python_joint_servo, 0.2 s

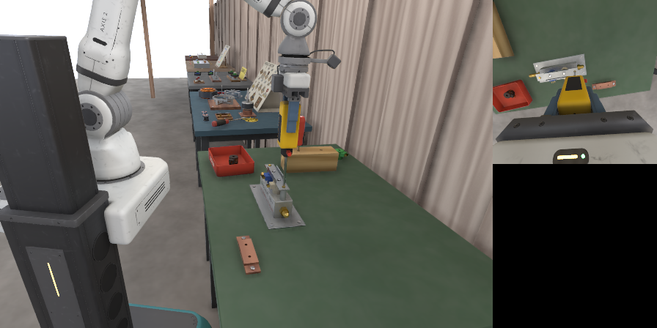R joints 88 13 110 -1 57 -11, 75 -457 1109, -1 1 -100, -97 -23 1, 42. Torso joints 552. Base. Camera -617 -439 1310, 91 11 -41, 12 -99 2
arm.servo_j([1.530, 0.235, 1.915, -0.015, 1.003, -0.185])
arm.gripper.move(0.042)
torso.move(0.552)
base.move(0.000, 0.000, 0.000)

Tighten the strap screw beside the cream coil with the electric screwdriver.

arm.servo_j([1.530, 0.241, 1.923, -0.017, 0.989, -0.176])
arm.gripper.move(0.032)
